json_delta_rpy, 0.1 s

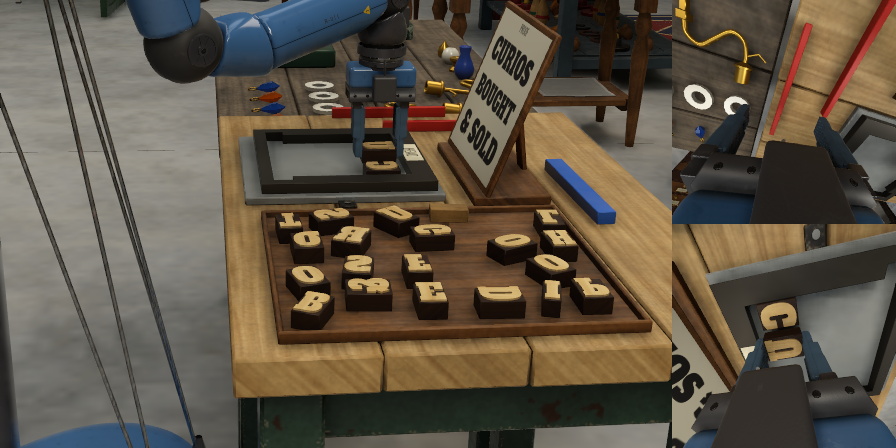R 479 -45 50, 0 0 -100, -99 13 0, 49. L 570 275 82, 0 0 -100, 0 -100 0, 94. Base. Camera 39 -1546 536, 23 90 -36, 97 -24 2

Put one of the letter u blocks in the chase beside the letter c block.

{"right": {"position": {"x": -1.0, "y": -1.6, "z": -4.6}, "grip": 0.41}}
